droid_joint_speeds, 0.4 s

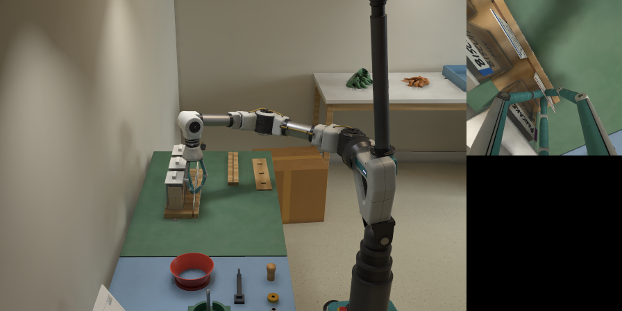R joints 101 43 -81 60 -91 98 84, 700 -294 91, 1 7 -100, -39 92 6, 0, tips 0 -6 198, 6 3 199, -5 2 199. Torso joints 237. Base. Camera 808 1618 1156, -13 -89 -43, -99 14 0

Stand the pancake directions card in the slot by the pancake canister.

[0.00, 0.01, -0.03, 0.12, -0.09, -0.07, 0.09, 0.99, 0.000, 0.000, 0.000, 0.000, 0.000, 0.000, 0.000, 0.000, 0.000, 0.000, 0.000, 0.000, 0.000]
